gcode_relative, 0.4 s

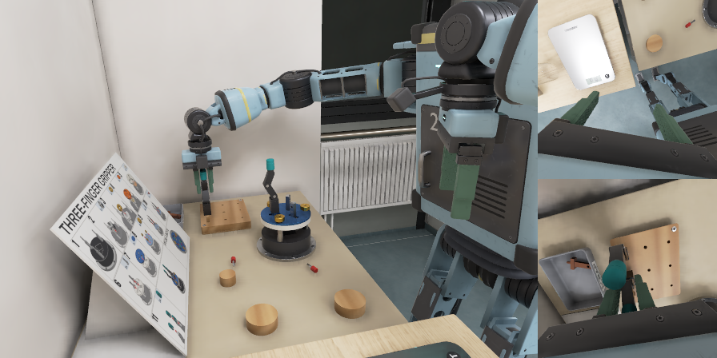R 571 -458 101, 0 0 -100, -100 9 0, 26. L 291 194 282, 0 0 -100, -57 -82 0, 94. Base. Camera 663 553 473, -26 -91 -33, -96 29 -4

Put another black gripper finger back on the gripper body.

T1 G91 G1 X0.0 Y-0.2 Z1.5 A0.0 B0.0 C0.0 S0.0
